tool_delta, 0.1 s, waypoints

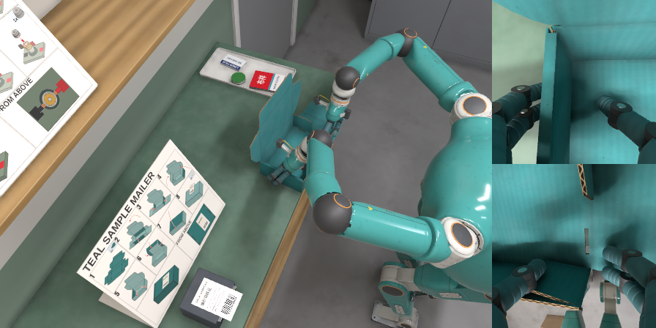R 235 1163 910, -17 96 -21, 51 26 82, 59, tips 0 -39 146, 12 38 147, -12 38 147. L 60 1174 775, -48 86 14, 52 16 84, 49, tips 0 33 145, 12 -33 147, -12 -33 147. Base. Camera 1199, -3 82 57, 100 4 0

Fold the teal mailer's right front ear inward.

R503501500499502500501t500499500i500500500m500500500 L494501511502498501509t500510502i500500500m500500500 B500500500
